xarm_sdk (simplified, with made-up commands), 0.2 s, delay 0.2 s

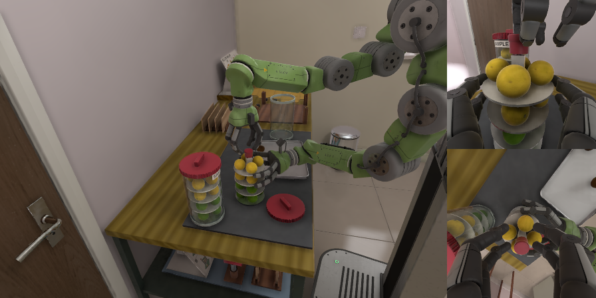R 500 191 212, 0 0 -100, -56 -83 0, 39, tips 18 -28 147, 18 27 147, -18 27 146, -18 -27 147. L 484 199 127, 69 72 -3, 72 -69 0, 100, tips 18 53 147, 18 -63 145, -18 -71 147, -18 71 147. Base. Camera 184 861 632, 45 -74 -50, -88 -47 -8
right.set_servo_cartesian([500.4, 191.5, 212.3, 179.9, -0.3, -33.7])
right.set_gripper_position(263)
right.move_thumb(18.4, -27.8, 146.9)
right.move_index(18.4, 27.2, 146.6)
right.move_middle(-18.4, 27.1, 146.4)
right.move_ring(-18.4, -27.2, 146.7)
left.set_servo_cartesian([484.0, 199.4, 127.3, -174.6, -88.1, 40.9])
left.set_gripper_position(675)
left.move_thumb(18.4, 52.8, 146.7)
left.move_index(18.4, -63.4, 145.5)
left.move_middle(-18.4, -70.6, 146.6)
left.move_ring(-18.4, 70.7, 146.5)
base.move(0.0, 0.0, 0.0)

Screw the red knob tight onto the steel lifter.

right.set_servo_cartesian([502.9, 205.9, 212.3, 180.1, -0.3, 14.5])
right.move_thumb(18.4, -27.9, 146.9)
right.move_index(18.4, 26.7, 146.6)
right.move_middle(-18.4, 27.4, 146.5)
right.move_ring(-18.4, -27.2, 147.0)
left.set_servo_cartesian([483.8, 199.8, 127.1, -178.4, -88.1, 44.6])
left.set_gripper_position(574)
left.move_thumb(18.4, 34.9, 146.1)
left.move_index(18.4, -42.4, 148.3)
left.move_middle(-18.4, -70.1, 146.6)
left.move_ring(-18.4, 70.1, 146.6)
